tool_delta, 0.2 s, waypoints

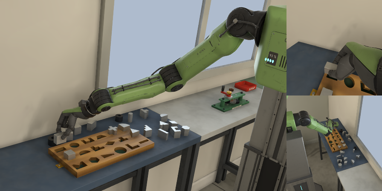R -238 691 1245, -34 89 -30, -69 -2 72, 8, tips 16 30 124, 16 62 125, 7 45 63, -10 44 56. Camera 786, 4 37 93, 99 -12 0

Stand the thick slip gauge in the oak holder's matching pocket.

R493502507500500502492t502517495i502484494m500500500r500500500
